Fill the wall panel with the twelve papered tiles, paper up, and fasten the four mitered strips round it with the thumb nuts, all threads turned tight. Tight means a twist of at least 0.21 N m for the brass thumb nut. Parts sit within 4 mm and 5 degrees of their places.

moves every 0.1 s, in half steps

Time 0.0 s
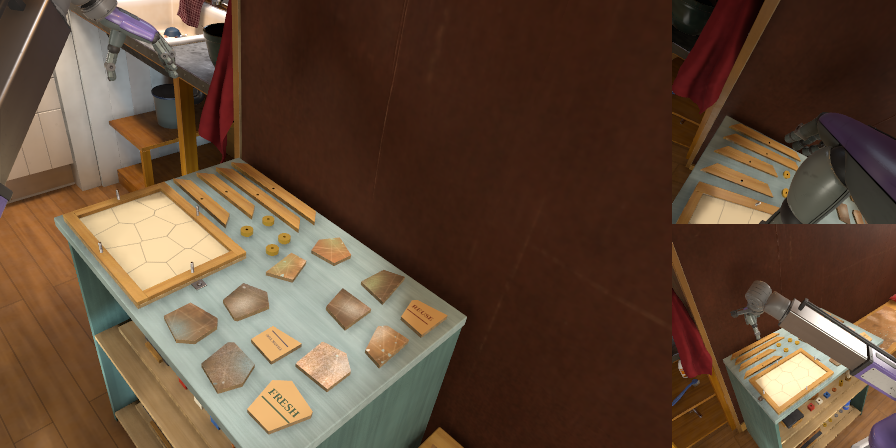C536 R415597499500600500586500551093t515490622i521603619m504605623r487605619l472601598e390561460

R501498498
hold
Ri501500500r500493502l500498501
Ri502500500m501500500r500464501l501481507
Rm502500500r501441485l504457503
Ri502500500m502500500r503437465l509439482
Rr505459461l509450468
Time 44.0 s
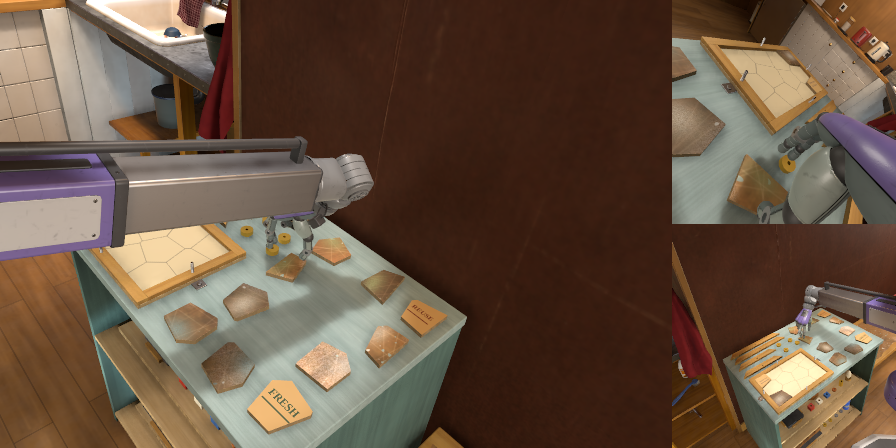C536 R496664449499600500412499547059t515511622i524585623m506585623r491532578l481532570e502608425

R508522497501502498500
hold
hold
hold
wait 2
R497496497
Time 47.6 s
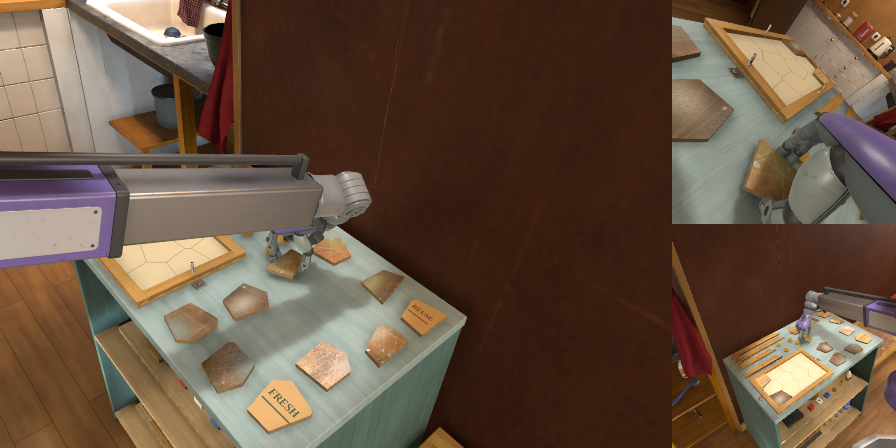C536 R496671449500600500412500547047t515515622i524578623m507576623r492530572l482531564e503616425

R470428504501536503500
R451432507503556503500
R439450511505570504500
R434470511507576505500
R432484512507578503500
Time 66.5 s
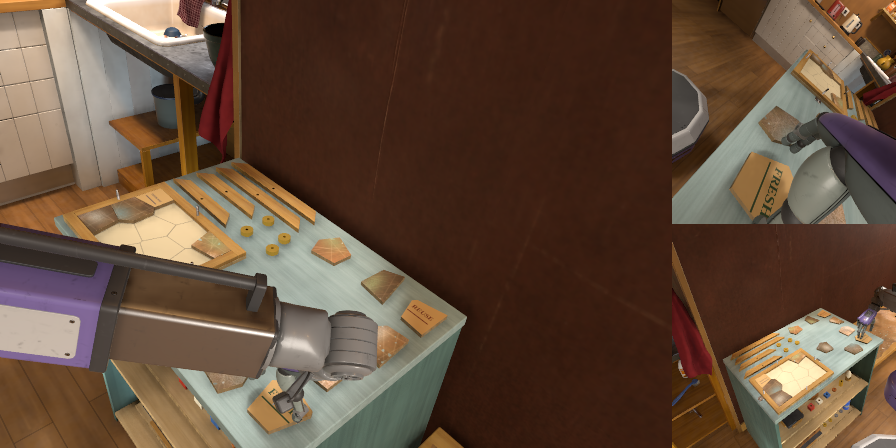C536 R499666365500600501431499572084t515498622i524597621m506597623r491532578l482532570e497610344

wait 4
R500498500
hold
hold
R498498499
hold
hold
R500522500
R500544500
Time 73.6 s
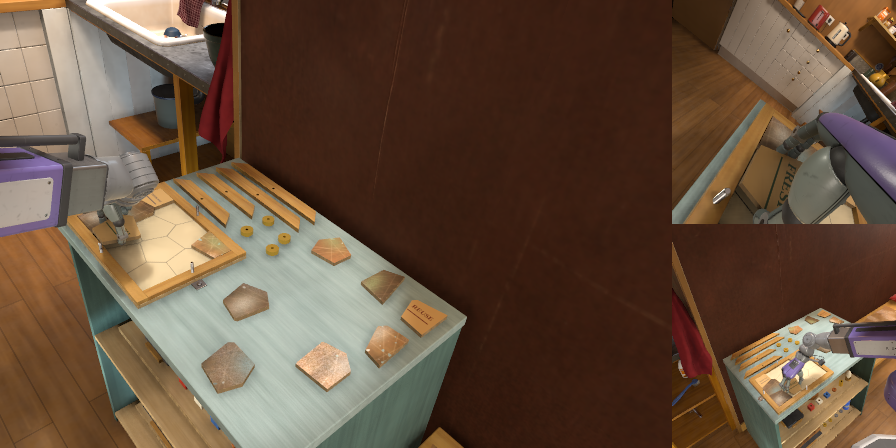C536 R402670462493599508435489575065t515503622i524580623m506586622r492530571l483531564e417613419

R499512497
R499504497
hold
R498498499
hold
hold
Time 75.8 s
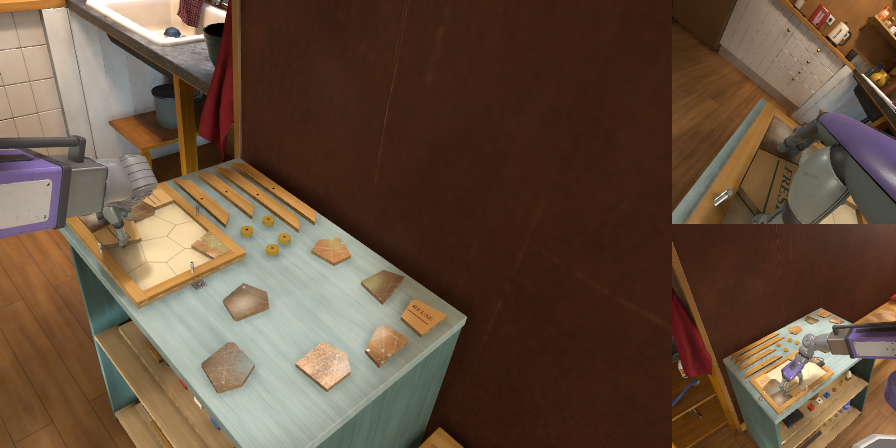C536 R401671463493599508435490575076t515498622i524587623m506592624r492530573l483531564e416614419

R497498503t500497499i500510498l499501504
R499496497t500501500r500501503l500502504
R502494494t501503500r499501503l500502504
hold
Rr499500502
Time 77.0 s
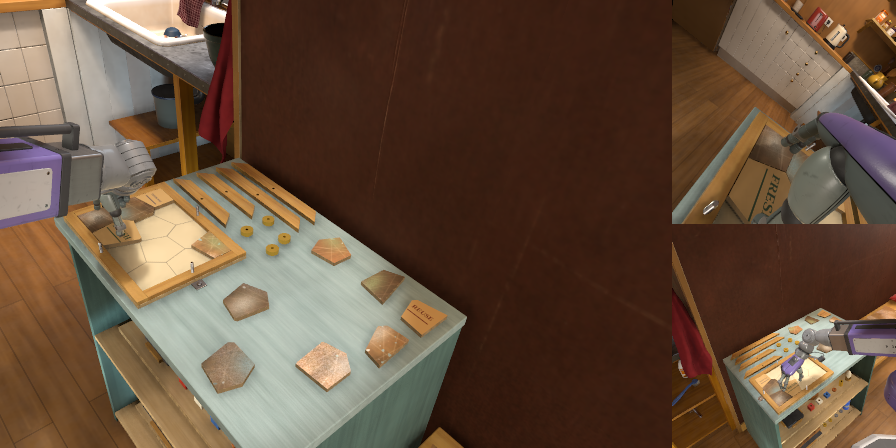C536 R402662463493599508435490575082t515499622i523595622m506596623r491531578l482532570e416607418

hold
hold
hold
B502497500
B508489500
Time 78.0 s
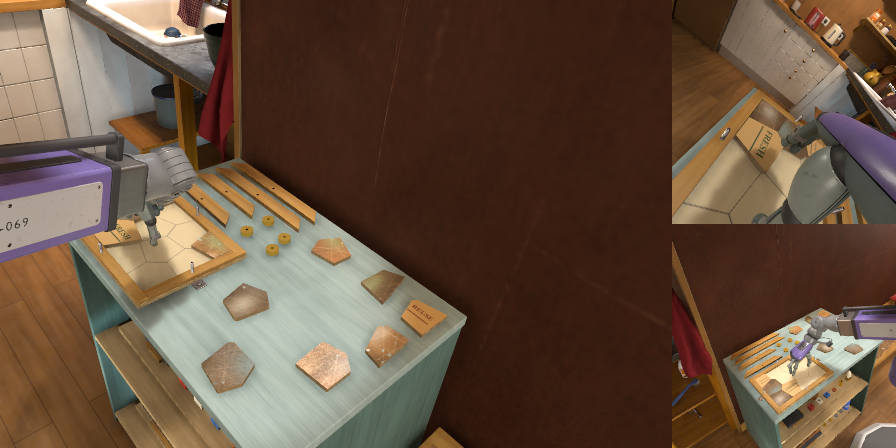C536 R425660452493599508435490575081t515499622i523595622m506596622r491531578l482532570e437606409

B536449500
B534453500
B529459500
B523468500
B516478500
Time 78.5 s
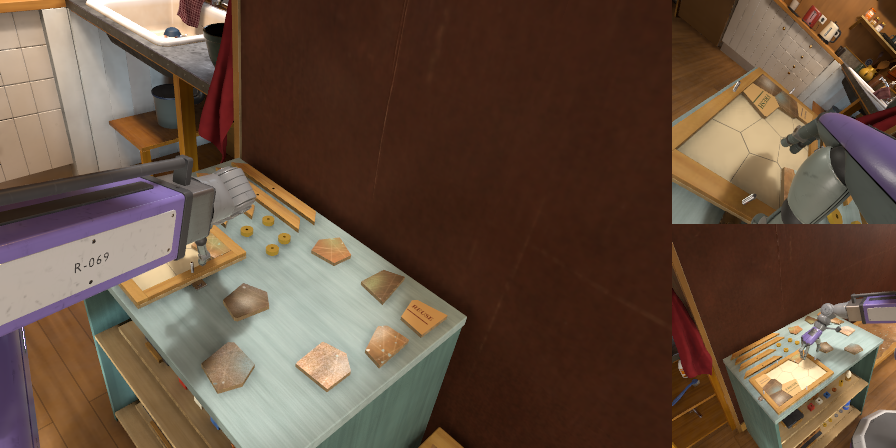C536 R449660442493599508435489575081t515499622i523595622m506596622r491531578l482532570e462606398

B507490500
hold
hold
hold
hold
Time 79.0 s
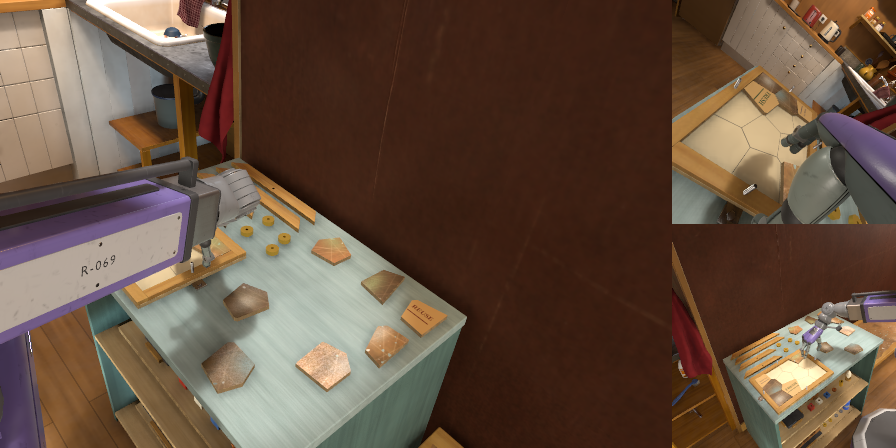C536 R450660441493599508435490575081t515499622i523595622m506596622r491531578l482532570e465606397

hold
hold
hold
R519490491500508500500t500497500i500503499m500503500
R543482486498520499500
R576484485498532499500
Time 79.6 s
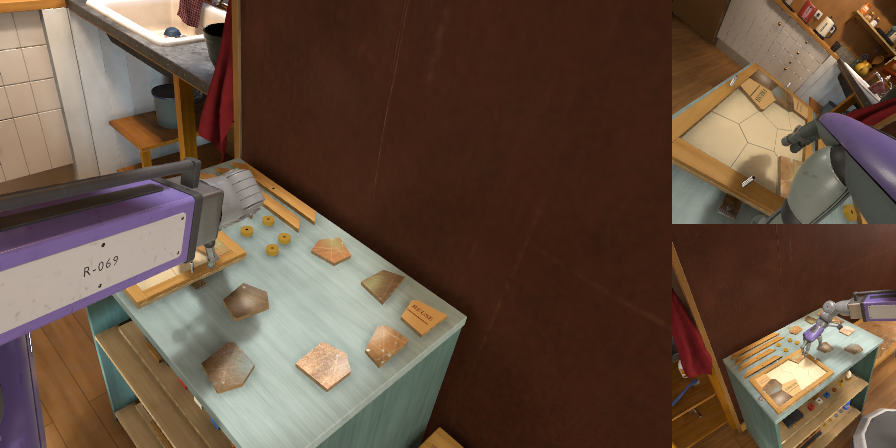C536 R454659440493599508439490579085t515497622i523597621m507598623r491531578l482532570e467604395

R602492485498540499500
R618500479497546497500
R625500469497550497500
R624500460497554497500
R625498452496556498500
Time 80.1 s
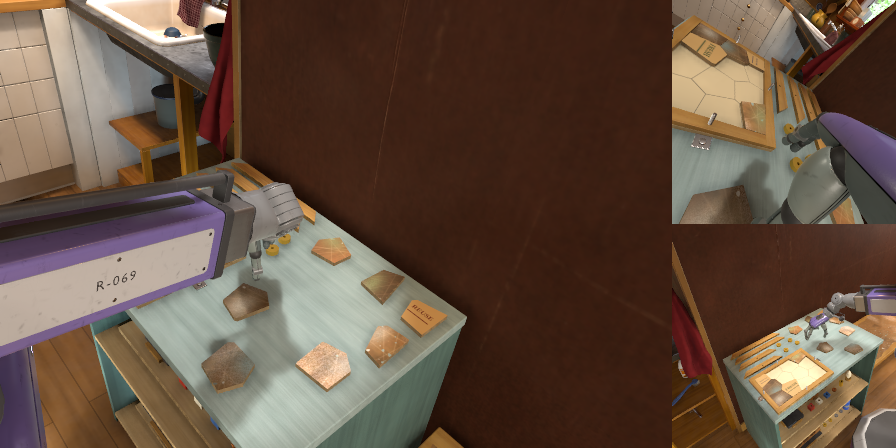C536 R482658434497600507474492596087t515496622i523598621m506599623r491531578l482532570e481603385

R622500450494554498500
R622500448494554498500
R621500446494556498500
R620498443496558498500
R617498439496558498500
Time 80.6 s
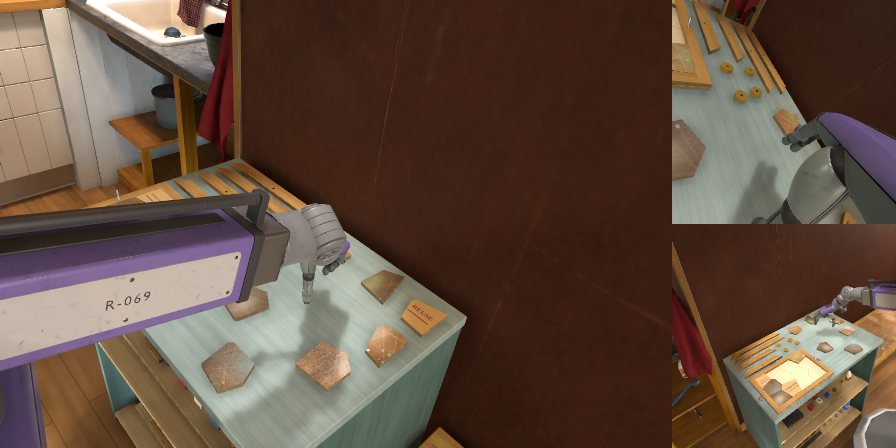C536 R513658422500600504521496598087t515496622i523598621m506599623r491531578l482532570e493602374

R615498434494558499500
R609500429494558499500
R597502431496554500500
R584514442496546498500
R568526458496536498500
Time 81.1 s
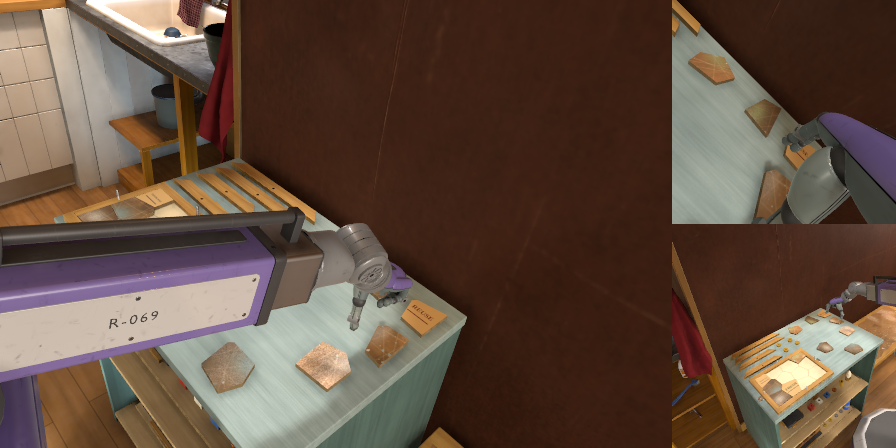C536 R538659406499600501562500578087t515496622i523598621m506599623r491531578l482532570e505603367

R546536474498524499500
R525536487498514499500
R509526495
R503510499
hold
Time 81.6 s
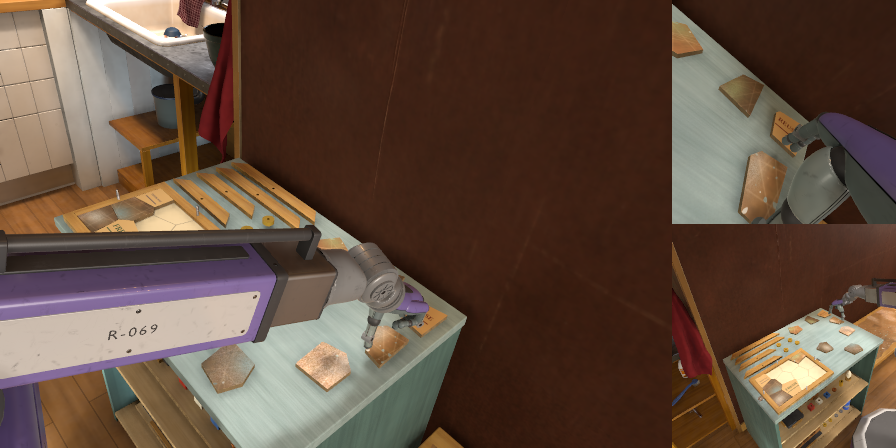C536 R545666403500600500571501570087t515496622i523598621m506599623r491531578l482532570e508608366

hold
hold
R499522497
R498544495
R500546496502500501500
R501528498
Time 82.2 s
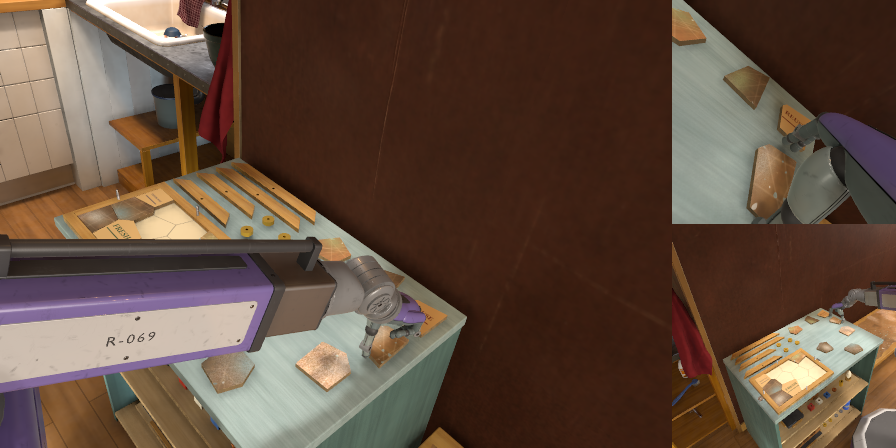C536 R545673402500600500571500570087t515496622i523598621m506599623r491531578l482532570e508614366

R499514497
hold
hold
R500498500
hold
Rt500504500i500497501m500495500
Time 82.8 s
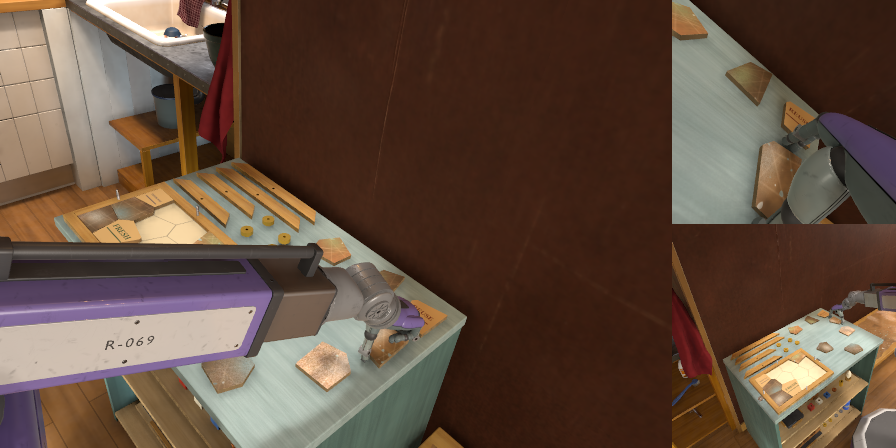C536 R544675402500600500571500570087t515496622i523598621m506599623r491531578l482532570e508615366

Rt500506500i500495501m500494500
Rm500494500
Rt500505500i500496501m500494500
Rt499500500m500499500
Ri500494501
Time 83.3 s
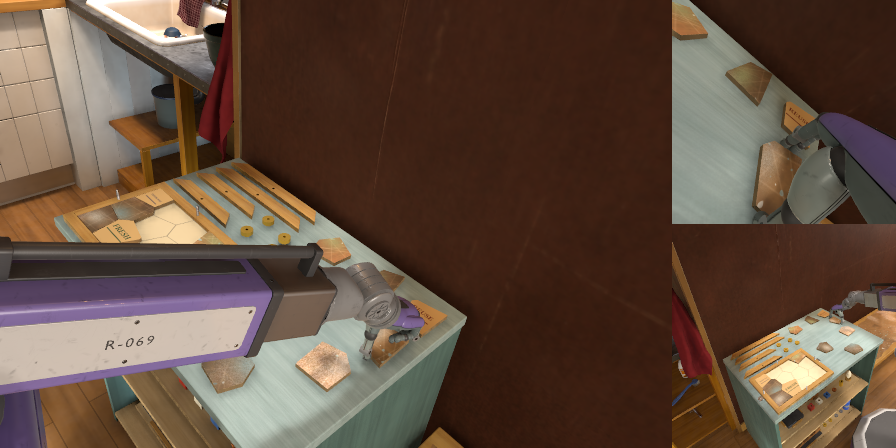C536 R544675402500600500571500570078t515501622i523593622m506594622r491531578l482532570e508615366

Ri500497500
Rt500505501i500496501m500498501r500499497l501500499
Rt501506501r500499496l501499497
Rt501507501i500496501m500497501r500499496l501499496
Rm500497500r500499496l501499496
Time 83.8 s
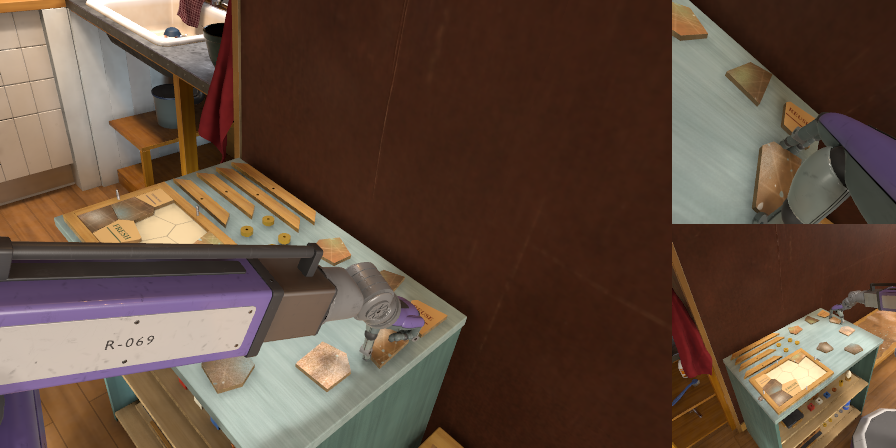C536 R544675402500600500571500570076t515500622i524591623m506593623r491530574l482531566e508615366

Rt501506500r500499496
Rr500499496
R499496497
R499474497
R496450500
R477428514501492498500
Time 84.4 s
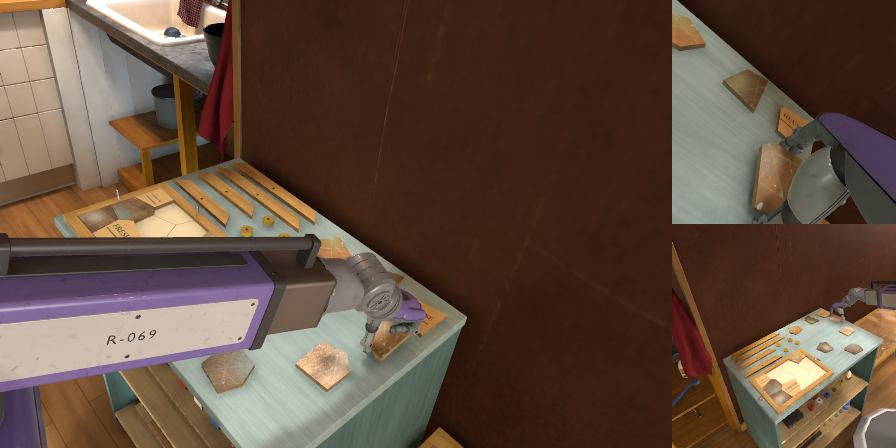C536 R544669403500600500571500571076t516501622i524590623m506593623r492529572l482531564e508612366

R453424532501482498500
R426440551501472498500
R407462565503466499500
R396484571503462499500
R395494572503460499500
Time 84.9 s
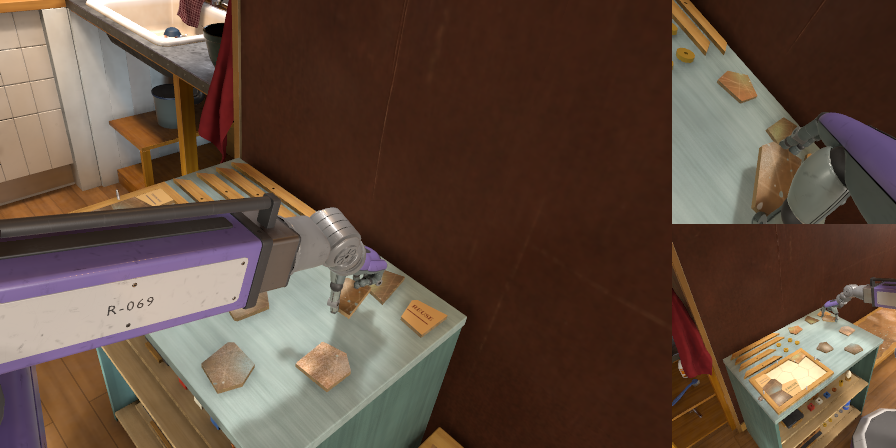C536 R523658417502600501550498586076t516501622i524590623m506593623r492529572l482531564e496602372

R394498574503460499500
R395500572504462502500
R394500574504460502500
R394500574504460502500
R395500572504460502500
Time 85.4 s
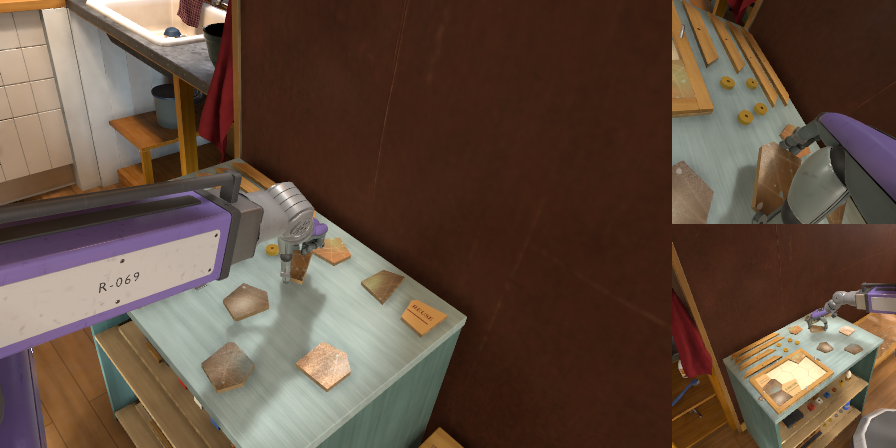C536 R497658435502600503519497598076t516501622i524590623m506593623r492529572l482531564e482602385

R395500572504460502500
R394500574504460502500
R396498575504460502500
R393498576506460502500
R394498574506460502500
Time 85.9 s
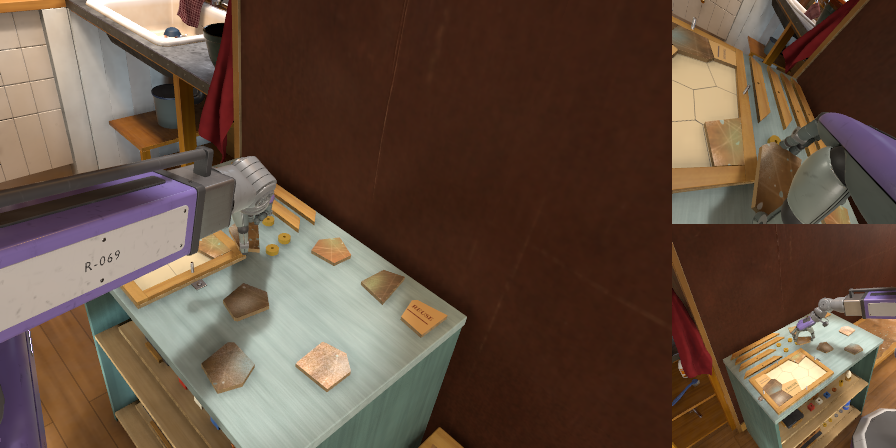C536 R471658454500600506485494599076t516501622i524590623m506593623r492529572l482531564e470603400

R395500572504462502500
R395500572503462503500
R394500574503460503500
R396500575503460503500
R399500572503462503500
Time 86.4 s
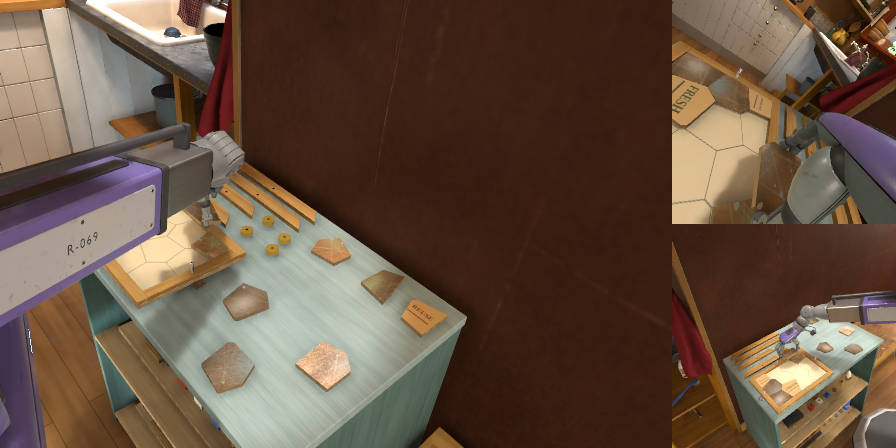C536 R445658472497600507454493588076t516501622i524590623m506593623r492529572l482531564e457604420

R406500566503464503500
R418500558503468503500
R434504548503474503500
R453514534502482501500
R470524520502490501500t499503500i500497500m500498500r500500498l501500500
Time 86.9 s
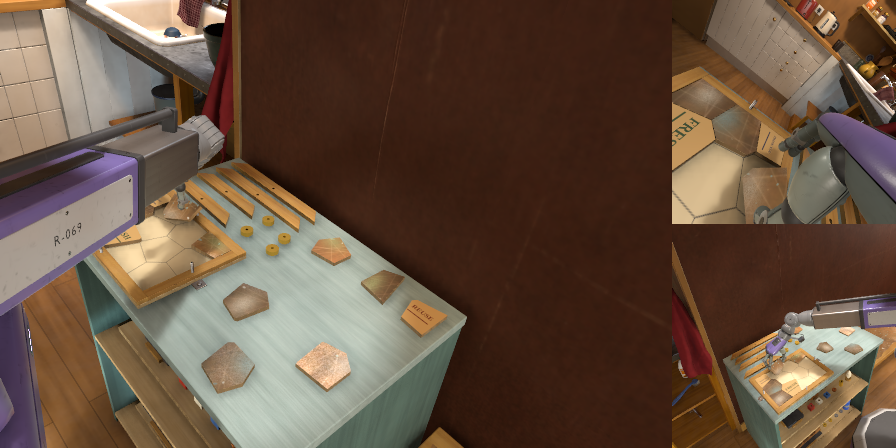C536 R428660484495600507435491576068t516506622i523587623m506591623r492529572l482531564e448606437

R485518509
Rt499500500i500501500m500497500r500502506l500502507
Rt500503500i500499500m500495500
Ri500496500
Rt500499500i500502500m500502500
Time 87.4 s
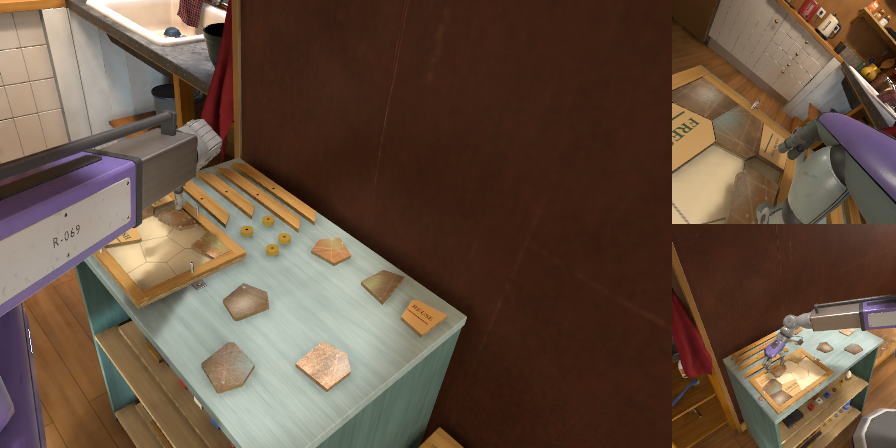C536 R427662485494600507435490575061t515509622i523584623m506586623r492532578l482532570e446608439

Rt500493500i500508499m500507500l500500501
Rt500489500i500512498m500511500
Rt500488500i500512498m500512500
Rt500490500i500509498m500510500
hold
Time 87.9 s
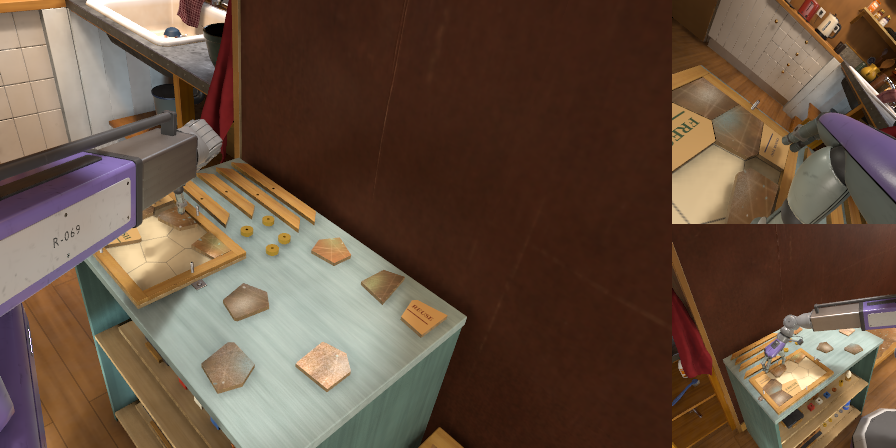C536 R427662485494600507435490575090t515495623i524599621m506601623r492532578l482532570e446608439

hold
hold
R500498485502484501500i500499500
R501496472501466503500t500503499i500496501m500497499
R501496461503454503500m500496500
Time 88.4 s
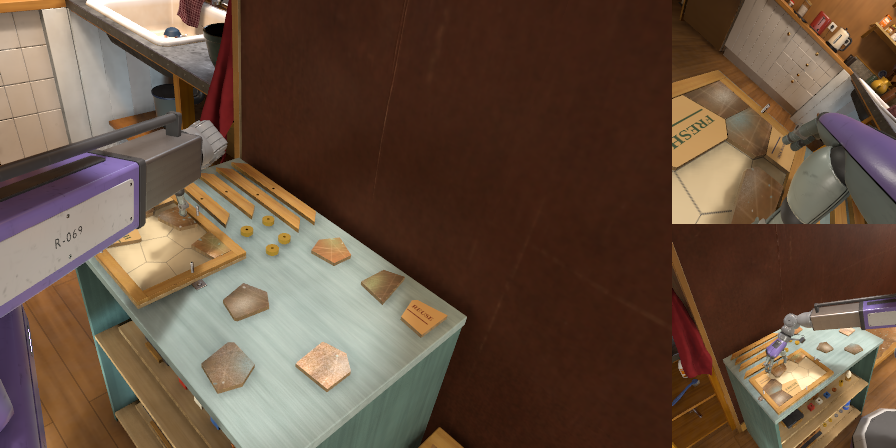C536 R427662482492599507425489565090t515494622i524598621m506600623r492532578l482532570e449609439

R502498460501452503500t500504500i500498501m500496500
R503500462501456503500t500506500m500495500
R501498472500466504500i500499500
R501498483499480502500t500502500i501500500m500501500
Rt500506501i500496501m500497500r500499499l500500499
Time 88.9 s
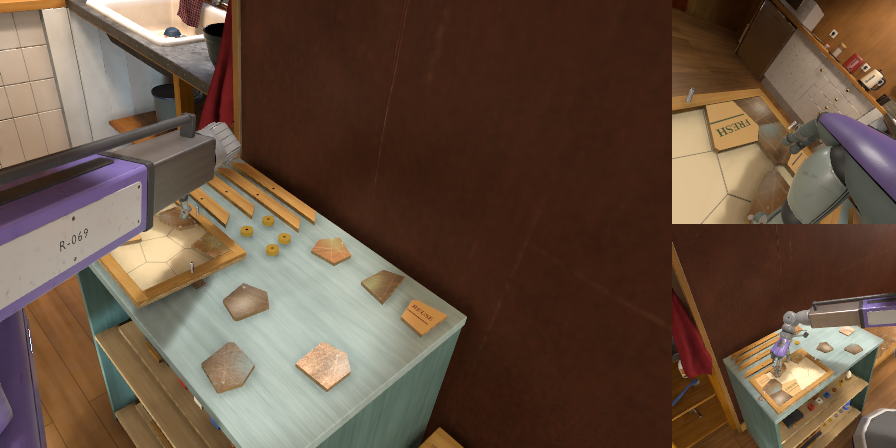C536 R427662475489599506410487541081t515500622i524596621m506596623r492532578l482532570e454609440

Rt499500500i500498501m500499500l500500501
hold
hold
R500520500t500499500
R500540500501500503500
R500536500
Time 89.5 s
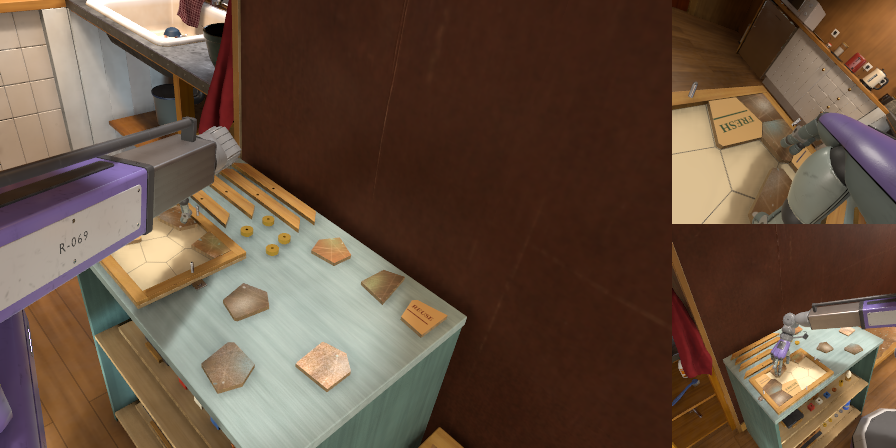C536 R427666476488599505410487541079t515501622i524594622m506594623r492531578l482532571e454613441

R501512498
hold
hold
hold
R501500498
R501504498501502498500
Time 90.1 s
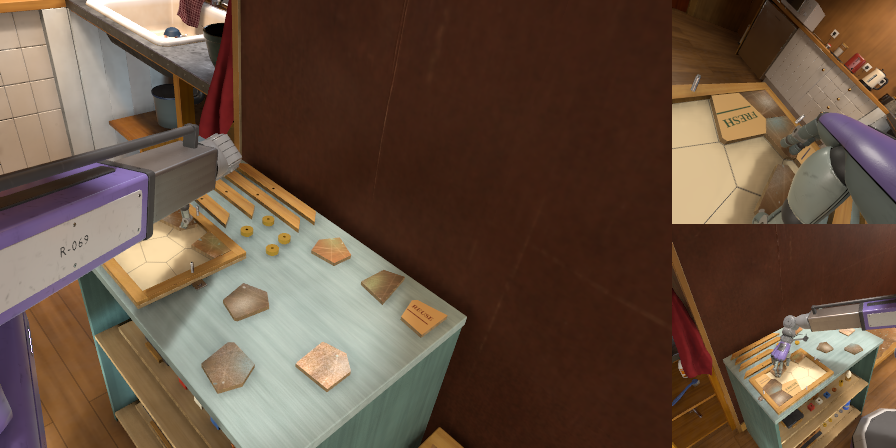C536 R427668476487599506410486541079t515501622i524594622m506594623r492531578l482532571e454615441

R501506498
R498506499
R498506499
R499506497
R501506498
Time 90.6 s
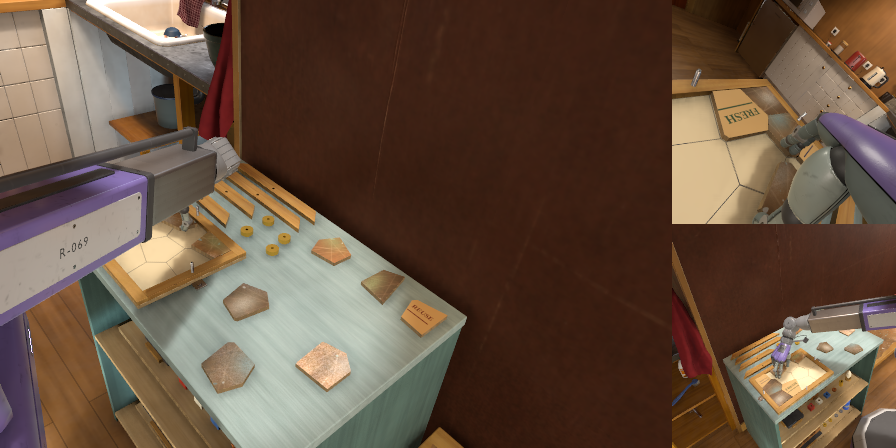C536 R427670476488599506410487542079t515501622i524594622m506594623r492531578l482532571e454616441

R501502498
hold
hold
R500498500
R498498504
R496498505
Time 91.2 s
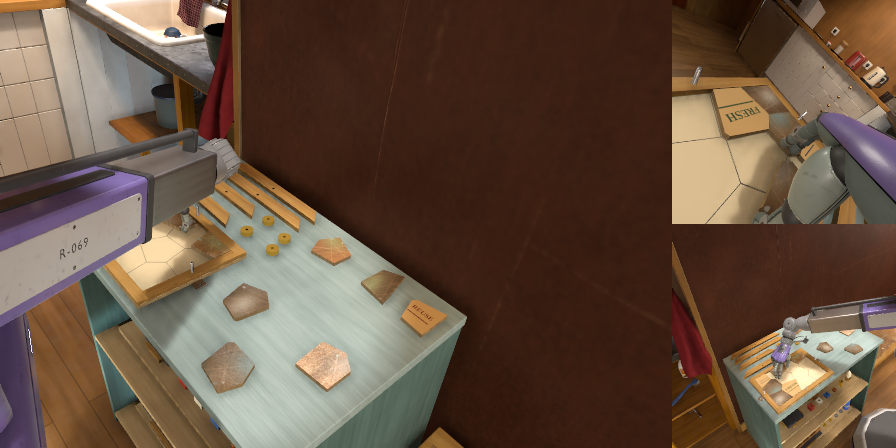C536 R427671476488599506410487542079t515501622i524594622m506594623r492531578l482532571e454617441

R495496507
R495496507
R495498507
R495498507
R495498507
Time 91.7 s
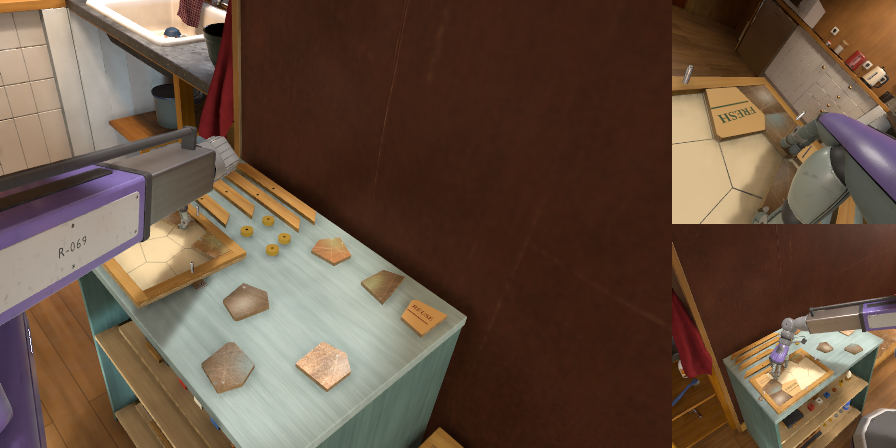C536 R425671478488599506410487542079t515501622i524594622m506594623r492531578l482532571e453617443

R495498507
R495498507
R495498507
R495498507
R495498507
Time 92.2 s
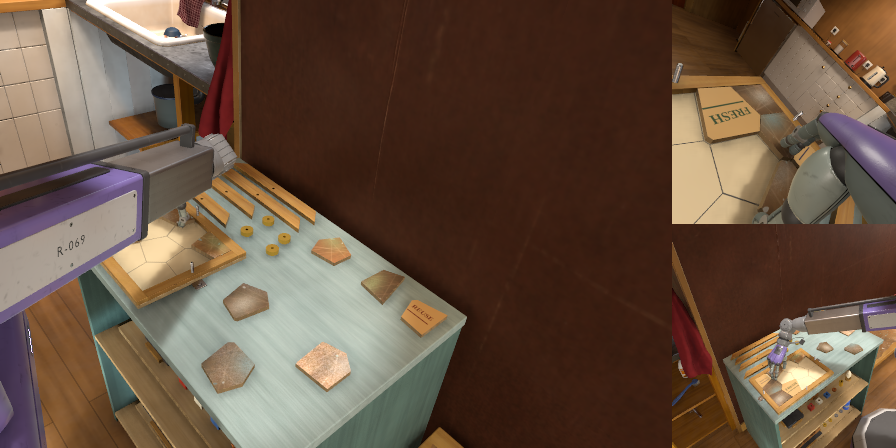C536 R424671480488599506410487542079t515501622i524594622m506594623r492531578l482532571e452617445

R497498507
R497498507
R495498507
R496498505
hold
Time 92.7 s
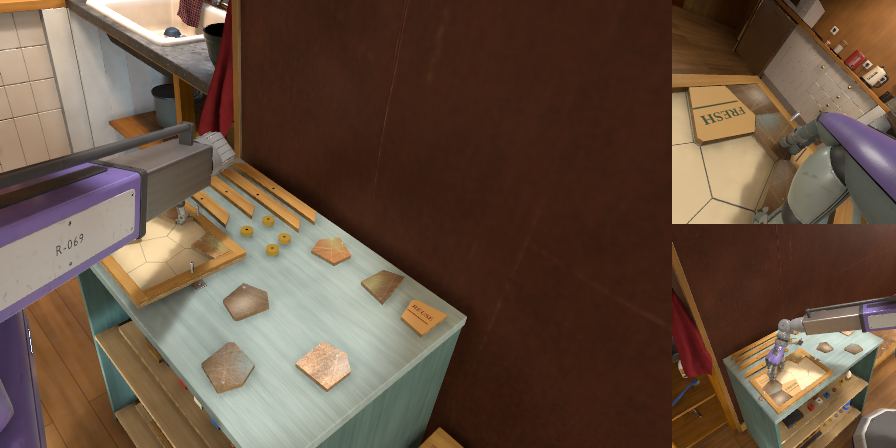C536 R423670482488599506410487542079t515500622i524594622m506594623r492531578l482532571e451617447

hold
hold
R502496496t500501500
R502492494
hold
hold
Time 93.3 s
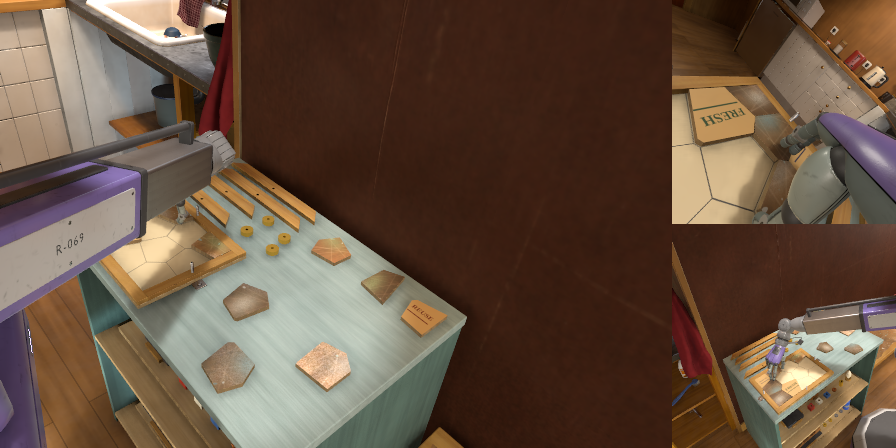C536 R423670482488599506410487542078t515501622i524594622m506594623r492531578l482532571e451616446

hold
R501474498t500501500i500498500m500498500
R504450495t500505500i500495501m500495500
R529438488498500499500i500496501
R557446479498502499500t500502500i500496501m500499500l501500500
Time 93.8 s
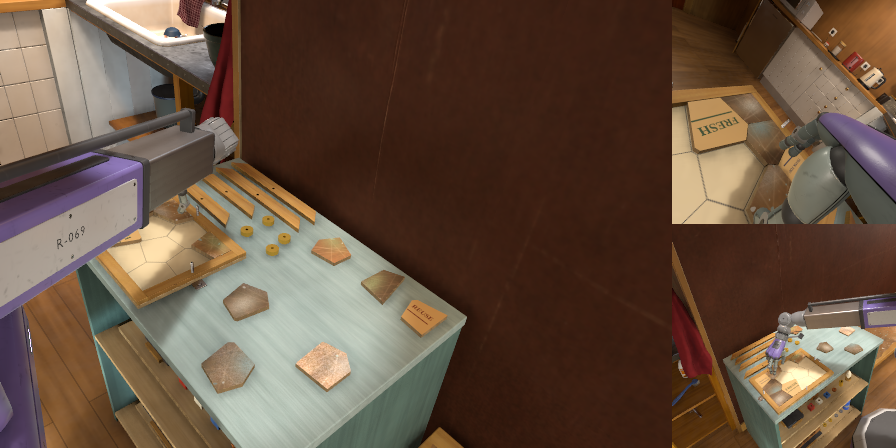C536 R427661481489599505410488542070t515505622i524590623m506590623r492531578l482532571e452610446

R589466471499504497500t500508500i500494501m500497500r500500498l501500498
R607484463499506497500t500501500i500499500m500499500r499500500l501500500
R620496460497508497500t500503500i500499500m500497500
R622498459497508497500t500508499i500497500m500494499r500499497l501500498
R620500458497506497500t500498500i500502500m500501500r500501500l500501501
